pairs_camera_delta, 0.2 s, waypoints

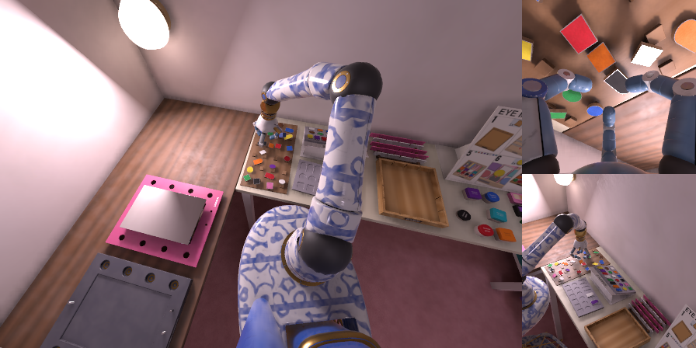R 16 -158 878, -9 48 87, -97 14 -18, 46, tips 0 -31 132, 26 15 132, -27 15 133. Base. Camera 721, 0 -49 -87

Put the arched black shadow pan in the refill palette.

position x=-5 y=+3 z=+2 rotation rx=-1.3 ry=+2.8 rz=-5.9 grip=-1 thumb thumb_x=+0 thumb_y=+0 thumb_z=+0 index index_x=+0 index_y=+0 index_z=+0 middle middle_x=+0 middle_y=+0 middle_z=+0 | base forward=+0 left=+0 turn_left=+0.0
